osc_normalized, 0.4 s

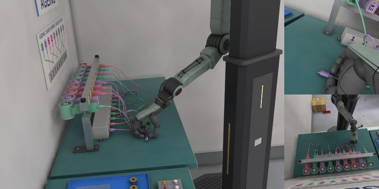R 65 461 -3, -20 17 -96, 64 77 0, 4, tips 23 40 128, 24 73 131, 8 52 89, -13 49 80. Base. Camera -986 1089 713, 80 -47 -38, -53 -84 -7

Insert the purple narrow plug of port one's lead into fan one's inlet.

[0.005, -0.007, -0.001, 0.000, 0.000, 0.000, 1.00, -0.003, 0.029, -0.003, 0.004, -0.042, -0.001, 0.000, 0.000, 0.000, 0.000, 0.000, 0.000, 0.000, 0.000, 0.000]
